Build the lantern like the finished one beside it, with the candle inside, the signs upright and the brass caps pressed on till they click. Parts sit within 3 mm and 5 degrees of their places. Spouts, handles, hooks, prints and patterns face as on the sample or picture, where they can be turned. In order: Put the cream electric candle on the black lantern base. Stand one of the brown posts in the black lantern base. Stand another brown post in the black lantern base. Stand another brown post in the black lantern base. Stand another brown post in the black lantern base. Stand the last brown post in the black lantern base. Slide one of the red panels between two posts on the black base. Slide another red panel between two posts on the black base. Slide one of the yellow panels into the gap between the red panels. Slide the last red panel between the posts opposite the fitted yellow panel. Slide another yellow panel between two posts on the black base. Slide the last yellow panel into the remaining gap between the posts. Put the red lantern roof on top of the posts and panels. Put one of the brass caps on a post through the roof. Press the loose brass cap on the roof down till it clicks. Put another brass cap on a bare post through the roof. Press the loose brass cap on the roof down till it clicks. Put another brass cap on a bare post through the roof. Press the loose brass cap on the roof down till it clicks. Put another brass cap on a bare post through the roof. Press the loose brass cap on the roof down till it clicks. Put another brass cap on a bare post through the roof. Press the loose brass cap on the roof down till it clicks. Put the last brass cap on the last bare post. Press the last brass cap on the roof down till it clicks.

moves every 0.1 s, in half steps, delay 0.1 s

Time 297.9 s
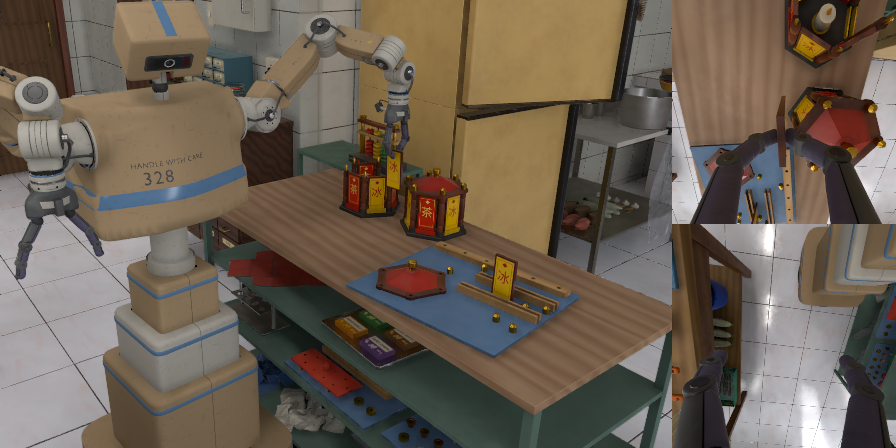C523 R376634530500600500575500567126t500426646i500574647e326546550 L550633713500600499574501568002t500508645i500489646e497553724

L483476604503502499500
L491476607503502499500
L497476609502502501500
L503478608502502501500
L507480605501502498500
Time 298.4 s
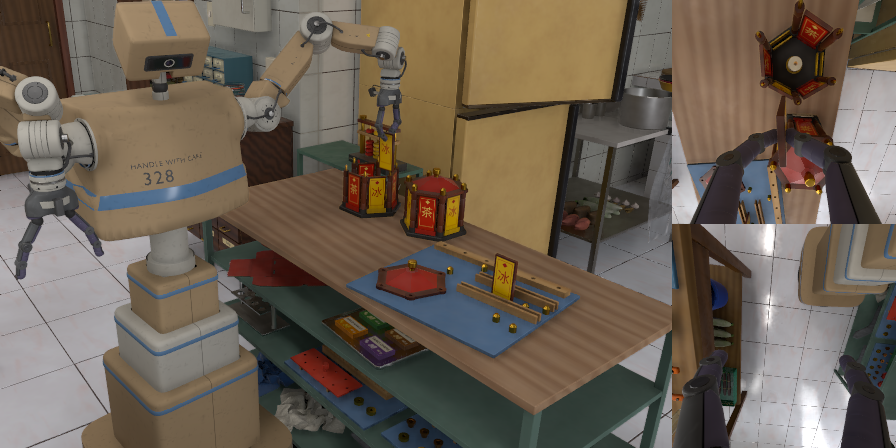C523 R376634530500600500575500567126t500426646i500574647e326546550 L547628742500600499575501566002t500508645i500489646e492551727

L508490597501502498500
L507504587503502499500
L504526565503502499500
L503546550
L501568532
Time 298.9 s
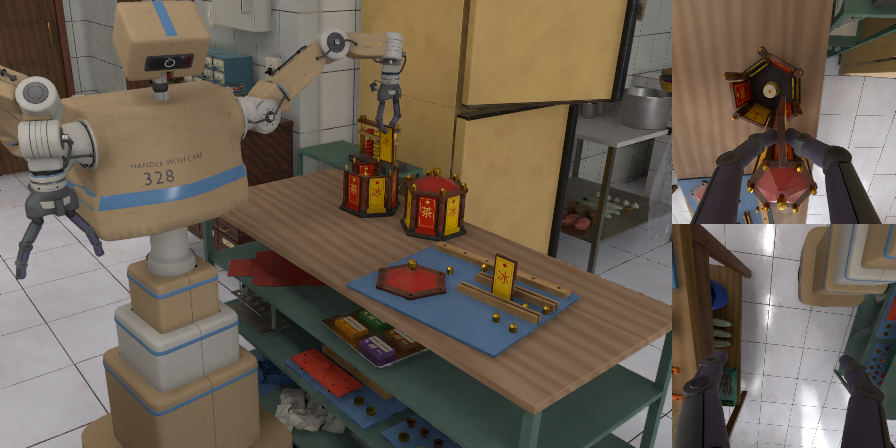C523 R376634530500600500575500567126t500426646i500574647e326546550 L549630764500600499576501565002t500508645i500489646e501559727

L501586517
L499596504
L498596499
L498572499
L498546499
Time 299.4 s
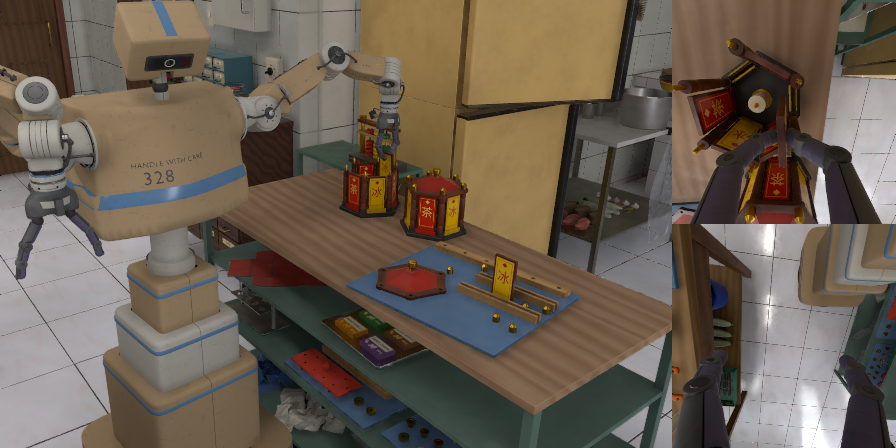C523 R376634530500600500575500567126t500426646i500574647e326546550 L550655767500600499576501565002t500508645i500489646e502571735

L498518499
hold
hold
hold
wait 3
L496498499
